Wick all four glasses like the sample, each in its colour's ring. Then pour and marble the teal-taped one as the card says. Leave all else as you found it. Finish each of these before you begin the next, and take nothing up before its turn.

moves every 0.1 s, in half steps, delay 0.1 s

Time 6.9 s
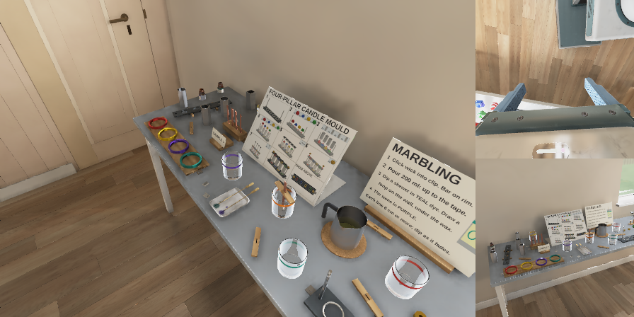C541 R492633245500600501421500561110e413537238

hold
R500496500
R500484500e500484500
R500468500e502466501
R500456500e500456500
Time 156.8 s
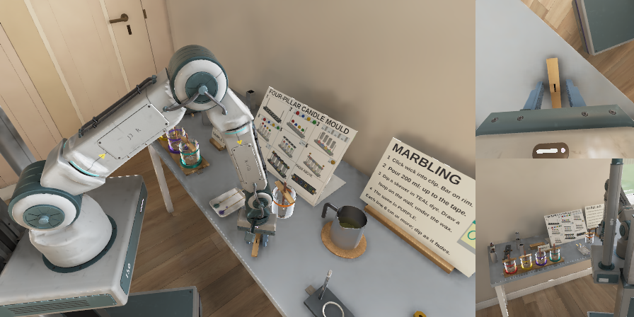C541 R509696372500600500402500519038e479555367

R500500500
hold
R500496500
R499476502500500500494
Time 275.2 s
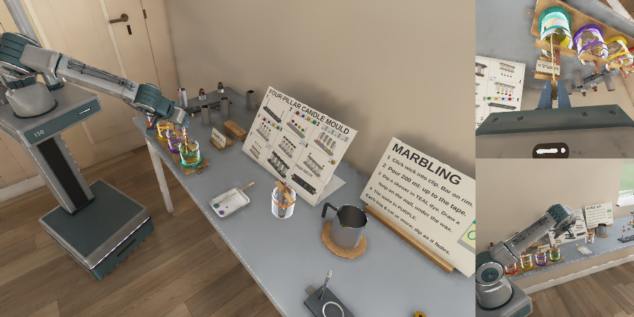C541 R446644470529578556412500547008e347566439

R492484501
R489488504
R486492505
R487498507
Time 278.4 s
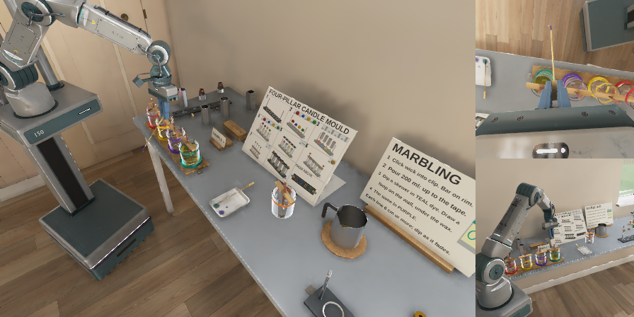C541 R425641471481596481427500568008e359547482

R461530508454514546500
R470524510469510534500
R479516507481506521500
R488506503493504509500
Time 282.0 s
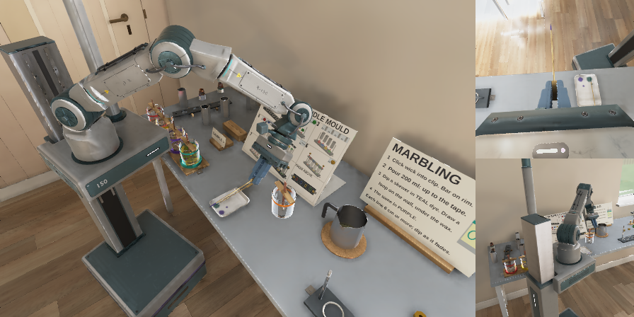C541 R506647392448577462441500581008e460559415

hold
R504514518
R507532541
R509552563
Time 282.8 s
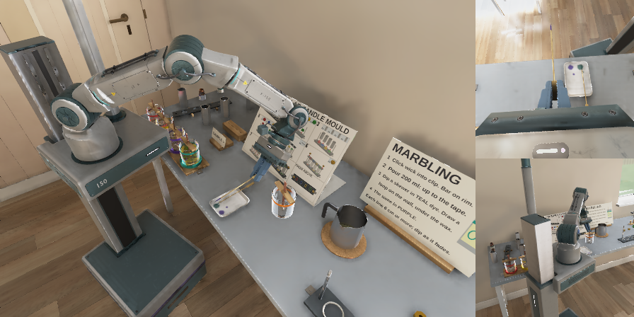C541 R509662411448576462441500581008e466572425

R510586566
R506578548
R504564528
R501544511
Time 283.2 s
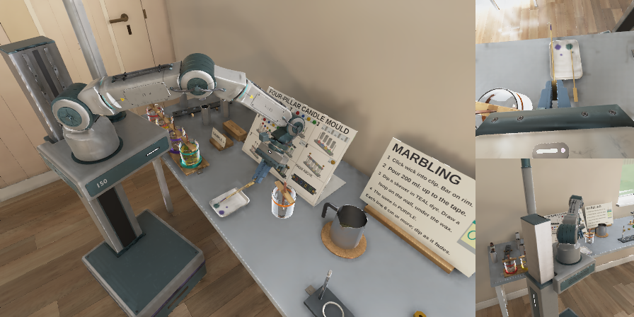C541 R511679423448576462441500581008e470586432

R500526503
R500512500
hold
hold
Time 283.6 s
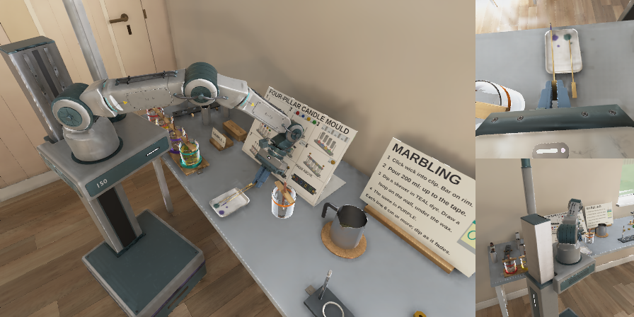C541 R511684424448577462441500581008e471589432

hold
R494518501
R490536503
R490542503
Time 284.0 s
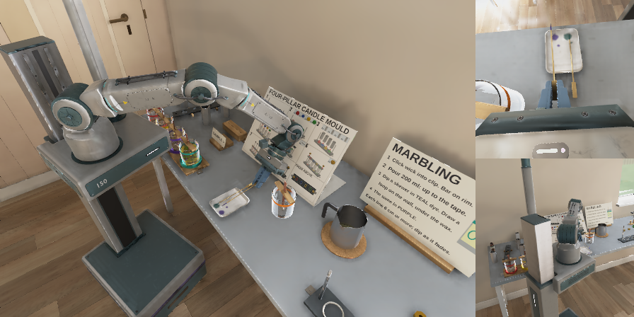C541 R510687424448577462441500581008e471591432

R493536502
R496528502
R498520499
R500512500
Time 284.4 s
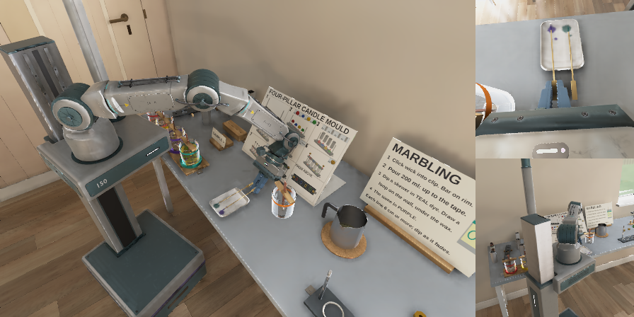C541 R509694425448576462441500581008e472595433

hold
hold
hold
hold
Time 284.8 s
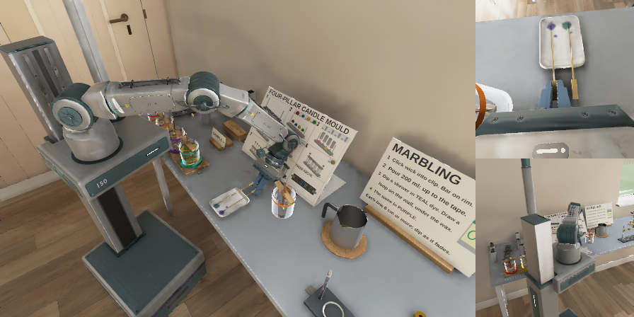C541 R509695425448577462441500581008e472596433

hold
R498500499500500500510
R498500499500500500509
hold
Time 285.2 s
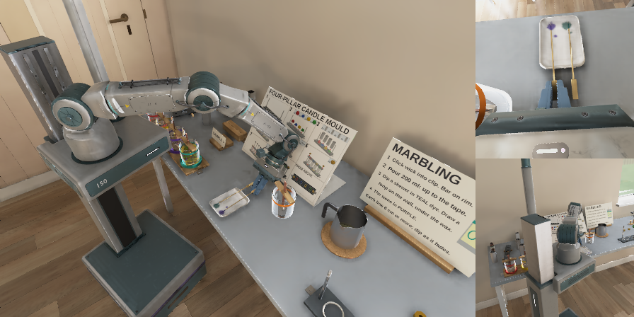C541 R509695425448576462441500581018e472596433

hold
R502490501
R505466504
R506442505
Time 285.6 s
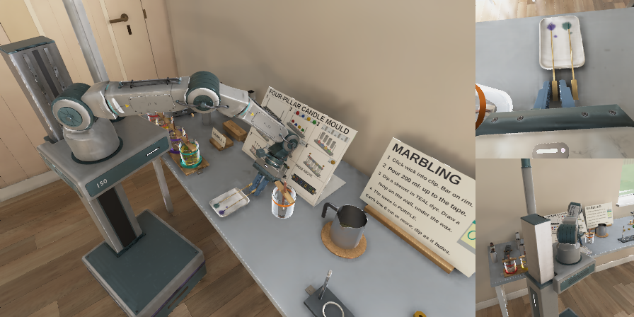C541 R509693425448576462441500581017e471593433

R505432504502502497500
R498430503506502492500
R476422504512500481500
R457414507520500470500
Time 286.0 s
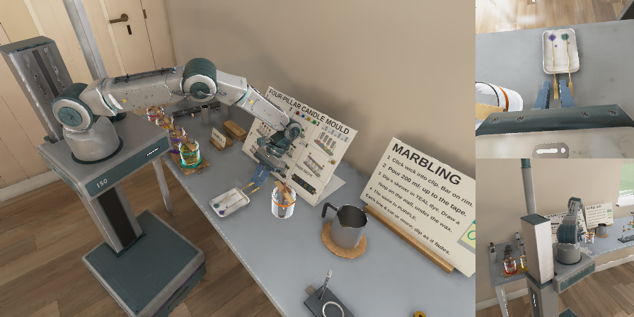C541 R509680426451580465441500581017e468576430

R443410509528500461500
R437412509532500459540
R434412510533500457540
R434414510532500459540
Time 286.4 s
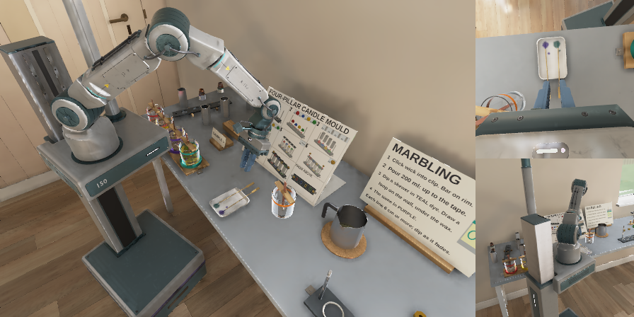C541 R497661427476595482441500581041e447540420

R438424508526500467524
R449440506518500476500
R468460505511500486500
R482476504506500492500
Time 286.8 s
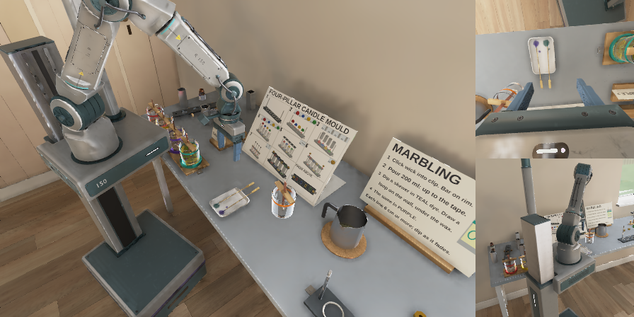C541 R486646429498600498441501581080e426524416

R492490501
R498498499
hold
hold
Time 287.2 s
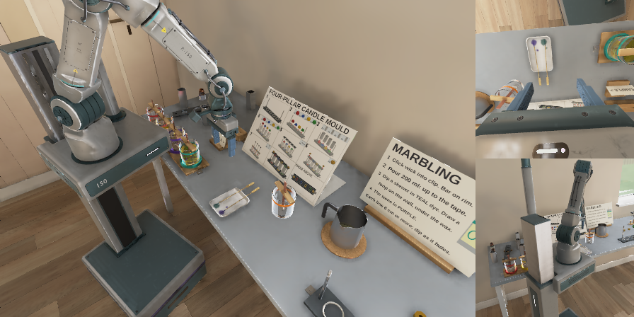C541 R484644429501600500441500581080e424522415

hold
hold
hold
hold
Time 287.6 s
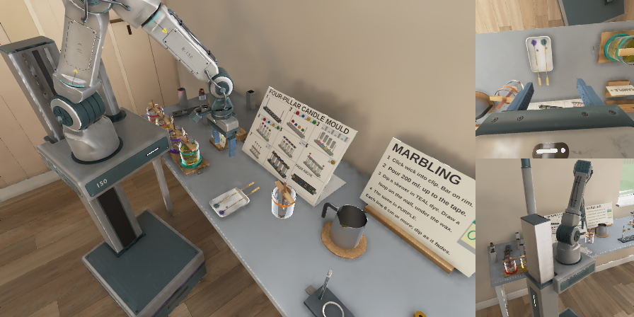C541 R484644429500600500441500581080e424523415

hold
hold
hold
hold
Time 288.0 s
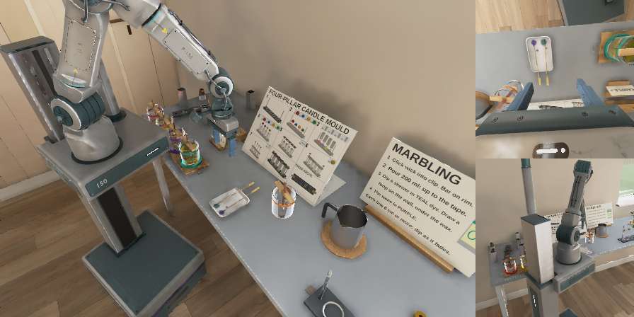C541 R484644429500600500441500581080e424523415

hold
hold
hold
hold
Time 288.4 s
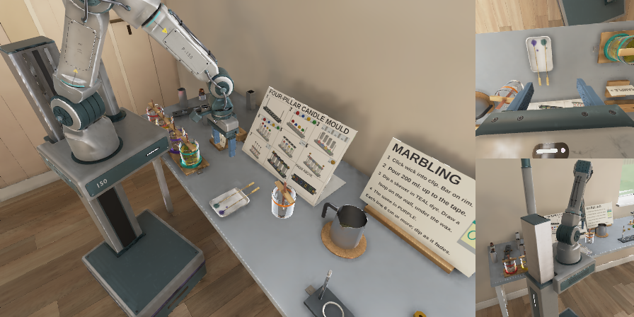C541 R484644429500600500441500581080e424523415

hold
hold
hold
hold
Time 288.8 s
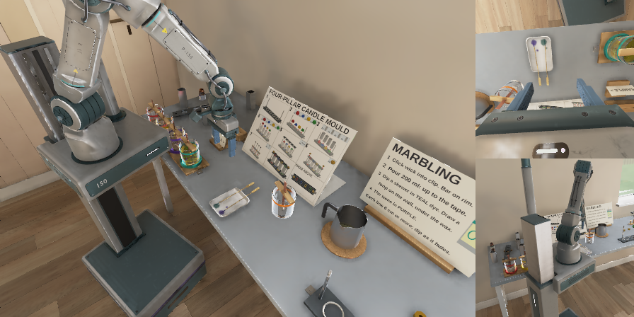C541 R484644429500600500441500581080e424523415

done
